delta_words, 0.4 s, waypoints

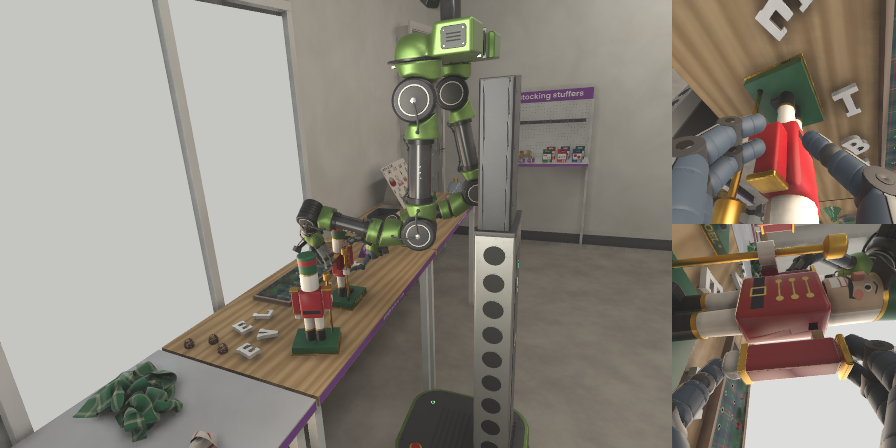R 4 597 1503, -83 -1 -55, 1 -100 1, 95, tips 0 -56 145, 12 56 147, -12 56 146. L -90 565 1379, 29 94 20, -56 0 83, 30, tips 0 24 146, 12 -23 147, -12 -23 147. Base. Camera 1597, -3 30 95, 100 9 0

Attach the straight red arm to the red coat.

R left 4 up 1 near 9 close 15t500515501i500488500m500487500 L right 2 away 7 open 1t500500500i500500500m500500500 B500500500
